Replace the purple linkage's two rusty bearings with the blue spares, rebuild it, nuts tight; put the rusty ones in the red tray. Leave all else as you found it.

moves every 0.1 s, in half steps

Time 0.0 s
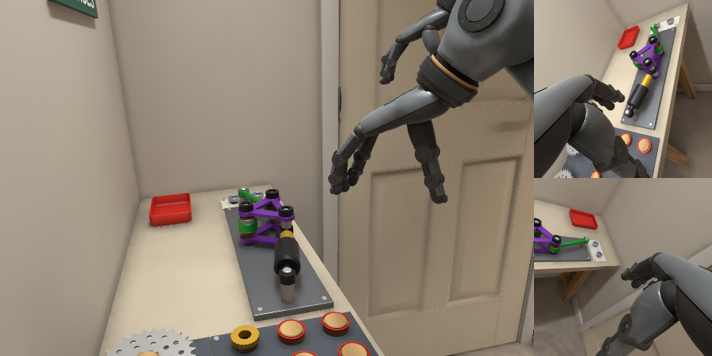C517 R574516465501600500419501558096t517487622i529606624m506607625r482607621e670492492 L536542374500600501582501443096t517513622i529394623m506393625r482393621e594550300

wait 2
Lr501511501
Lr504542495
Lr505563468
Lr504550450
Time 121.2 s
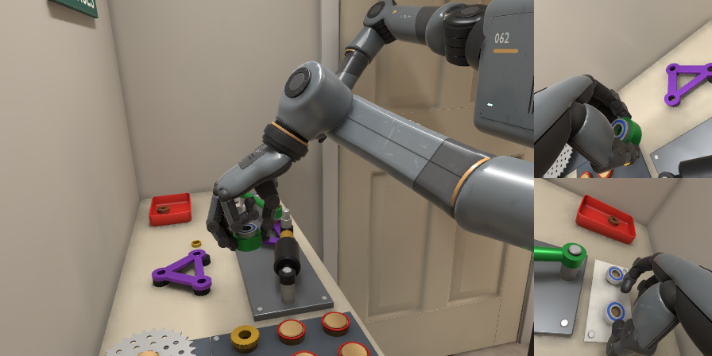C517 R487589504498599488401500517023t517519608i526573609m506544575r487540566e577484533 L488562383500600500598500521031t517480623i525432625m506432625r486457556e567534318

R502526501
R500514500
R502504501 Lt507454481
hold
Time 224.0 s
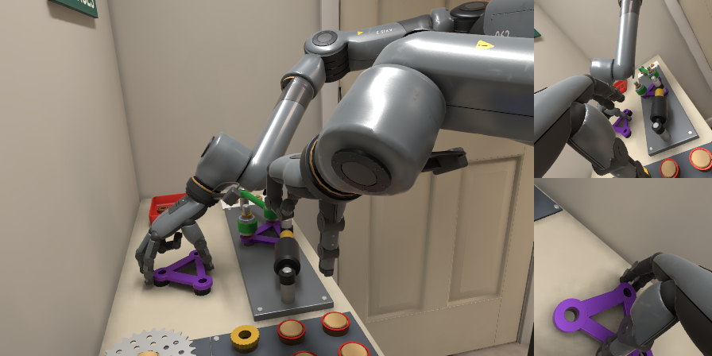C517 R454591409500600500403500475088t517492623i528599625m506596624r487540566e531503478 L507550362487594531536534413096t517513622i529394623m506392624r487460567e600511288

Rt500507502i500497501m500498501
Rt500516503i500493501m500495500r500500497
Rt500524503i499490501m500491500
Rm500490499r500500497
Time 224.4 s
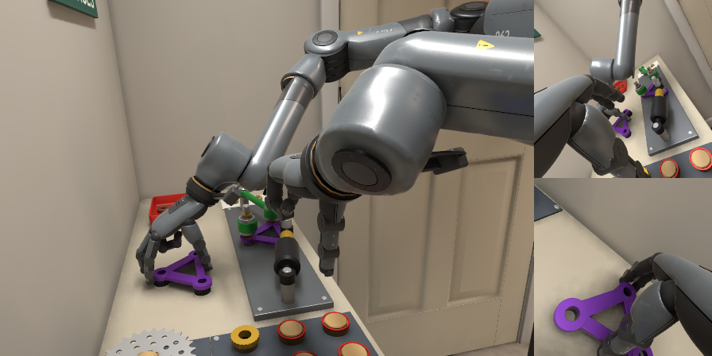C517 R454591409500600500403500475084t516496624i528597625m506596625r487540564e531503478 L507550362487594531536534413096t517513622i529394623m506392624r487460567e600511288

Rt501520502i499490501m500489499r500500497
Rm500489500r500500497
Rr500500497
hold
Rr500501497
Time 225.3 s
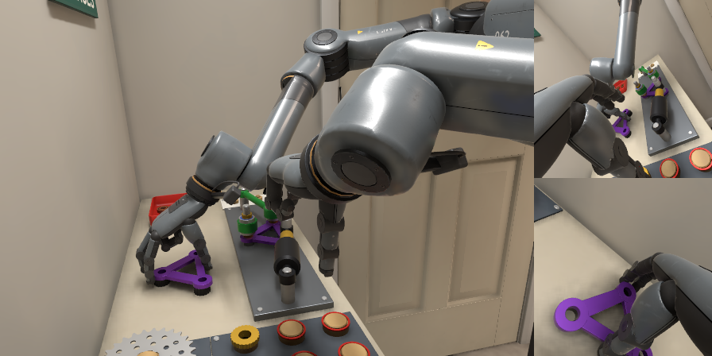C517 R454589409500600500403500475084t516496624i528597625m506596625r487541558e531501478 L507550362487594531536534413096t517513622i529394623m506392624r487460567e600511288

R500412500
R503404499
R503418499e504448512
R511444506
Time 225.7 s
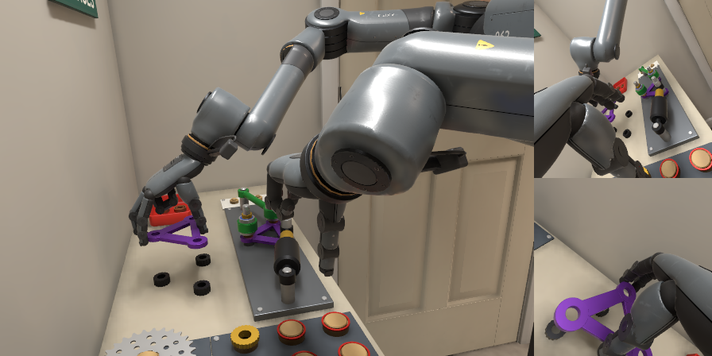C517 R454570409500600500403500475084t516496624i528597625m506596625r487542557e532490482 L507550362487594531536534413096t517513622i529394623m506392624r487460567e600511288

R556470542
R604484579
R616494587e558474612
R604498575498498499500e557480588
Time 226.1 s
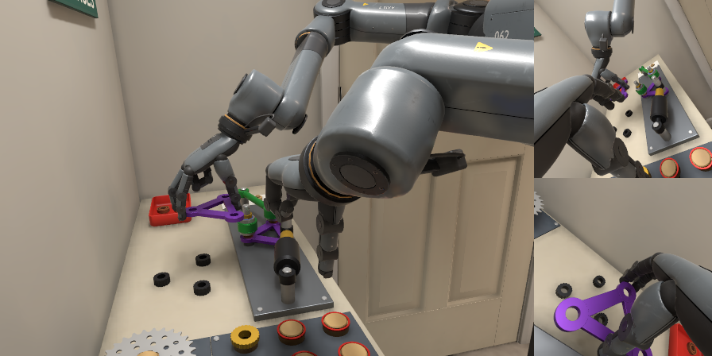C517 R471565423499600500403499475084t516496624i528597625m506596625r487542557e540483502 L507550362487594531536534413096t517513622i529394623m506392624r487460567e600511288

R587504561501498498500e554488573
R577506553e553490562
R563506544
R547504535
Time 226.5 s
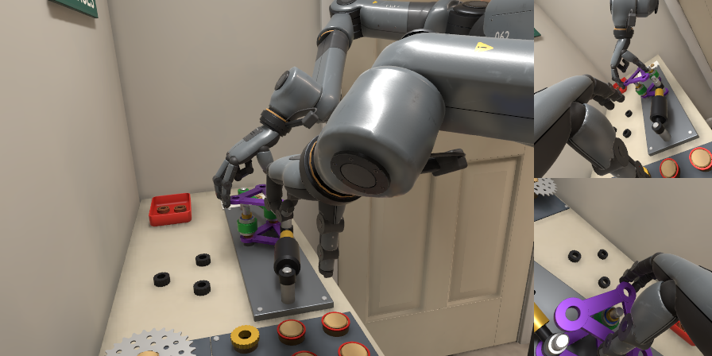C517 R488566435499600500403500474084t516496624i528597625m506596625r487542557e552481516 L507550362487594531536534413096t517513622i529394623m506392624r487460567e600511288

R527502520
R508502507
hold
Rt502519502i499489502r500501499
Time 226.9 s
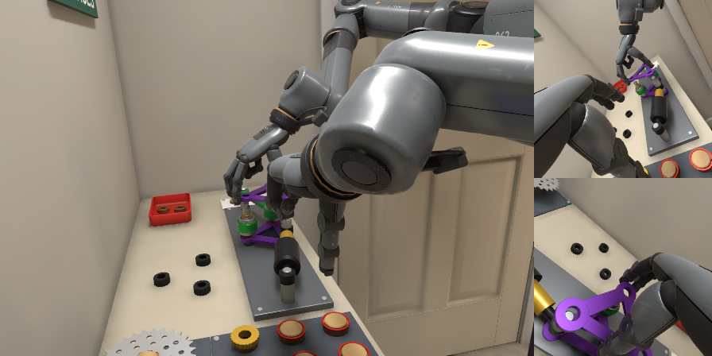C517 R492566437500600500403500474084t516496624i528597625m506596625r487542557e554481518 L507550362487594531536534413096t517513622i529394623m506392624r487460567e600511288

hold
hold
hold
R501500503
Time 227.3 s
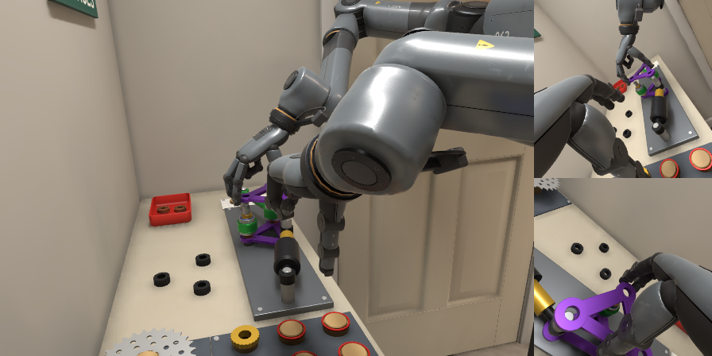C517 R492566438500600500403500474084t517496624i528597625m506596625r486543556e554481518 L507550362487594531536534413096t517513622i529394623m506392624r487460567e600511288

hold
hold
hold
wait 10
R501502498
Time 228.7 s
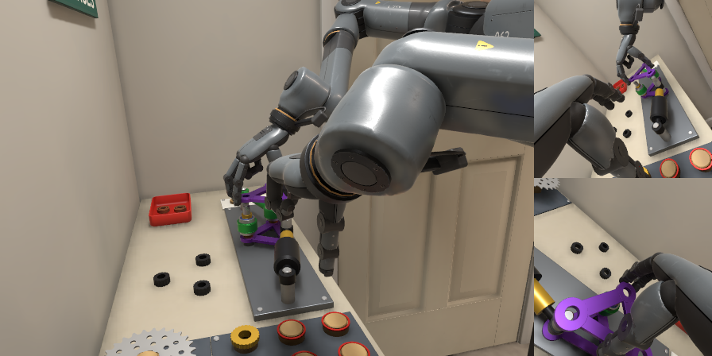C517 R492566438500600500403500474084t517496624i528597625m506596625r486543556e554481519 L507550362487594531536534413096t517513622i529394623m506392624r487460567e600511288

R499506497501498503500
R498508499t500518502
R498510499
R499510497
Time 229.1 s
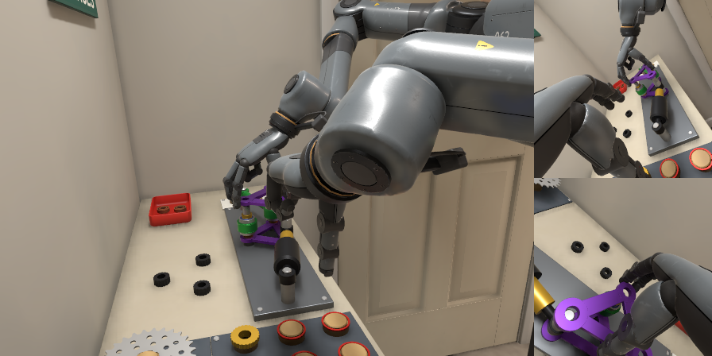C517 R491568438499600501404499474084t517496624i528597625m506595625r486543556e554483518 L507550362487594531536534413096t517513622i529394623m506392624r487460567e600511288

R501510498
hold
hold
hold
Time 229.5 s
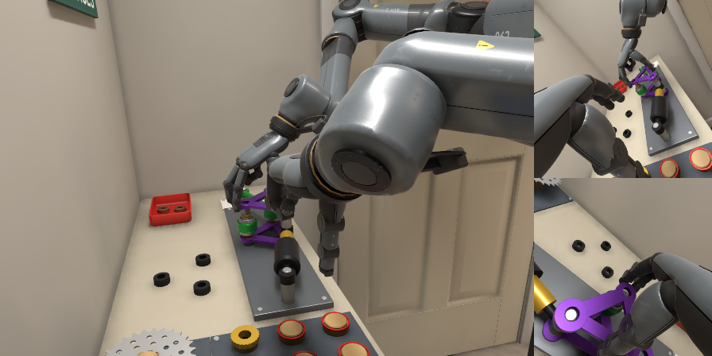C517 R491570437499600501404499474084t516496624i528596625m506595625r486543556e553483518 L507550362487594531536534413096t517513622i529394623m506392624r487460567e600511288

hold
hold
R500500500
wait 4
R501514498
R499528497
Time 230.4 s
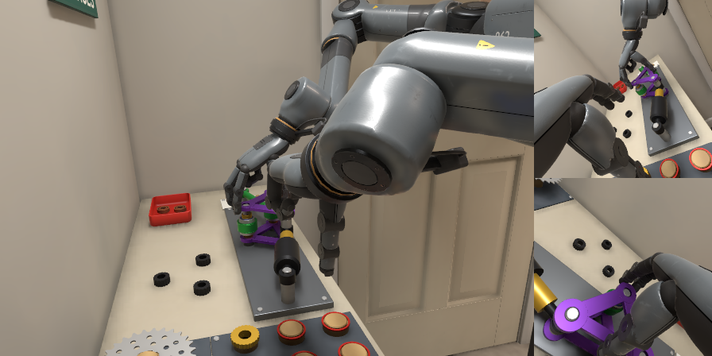C517 R491572437499600501403499474084t516495624i528596625m506595625r486543556e553484518 L507550362487594531536534413096t517513622i529394623m506392624r487460567e600511288

R498520499
R500506500
hold
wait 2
Rt501518502i500491501m500491499
